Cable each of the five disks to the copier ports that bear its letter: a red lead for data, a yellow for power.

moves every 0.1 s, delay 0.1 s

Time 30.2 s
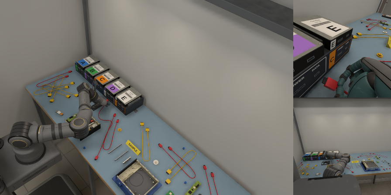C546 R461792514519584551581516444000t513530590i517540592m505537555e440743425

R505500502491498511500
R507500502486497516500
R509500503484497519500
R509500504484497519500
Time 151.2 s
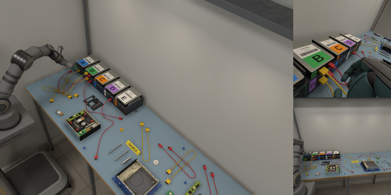C546 R396768569524589539588498452009t515524591i515555592m505536562e358694491

R456516529502463498500
R459519527502466499500
R466525525502472499500
R472530523501477500500
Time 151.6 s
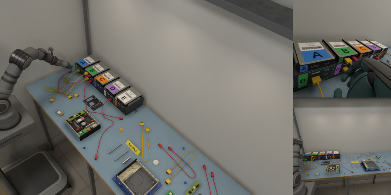C546 R384773577512588546598496483009t515524591i515555592m505536562e358693491

R480534519501483500500
R486534516501488500500
R493529510
R497521507500496500500
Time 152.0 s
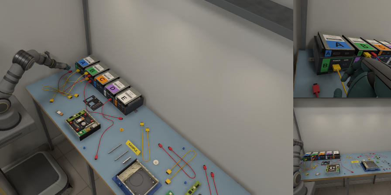C546 R377783583503588548600496501009t515524591i515555592m505536562e359697495

R500513503
hold
hold
hold
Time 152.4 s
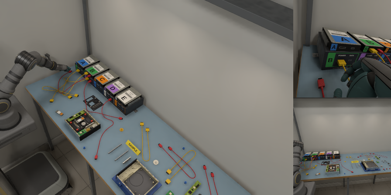C546 R377787585502588548600496503009t515524591i515555592m505536562e360701497

hold
R500504503500501500500
R500509508500503500500
R500519515500505500500
R501527521500506500500
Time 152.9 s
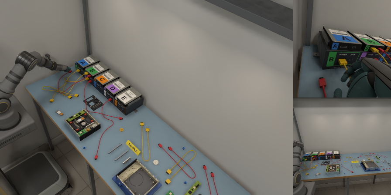C546 R377789586503588548600496502009t515524591i515555592m505536562e360702498

R501531520500506500500
R500529516
R501500500498502499500
hold
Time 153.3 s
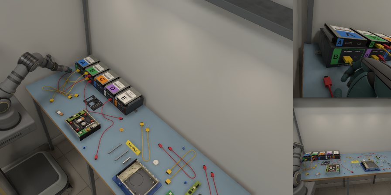C546 R377792589503587549600496500009t515524591i515555592m505536562e360706502

hold
hold
hold
R501500500501499500500
R501501500503498499500
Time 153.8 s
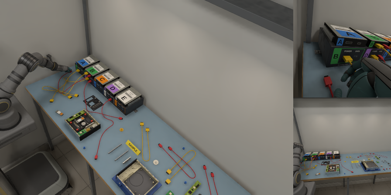C546 R377793589504588548600496499009t515524591i515555592m505536562e360707503

R501502500506497499500
R501504501510496499500
R501506501513494499500
R501507502512495499500
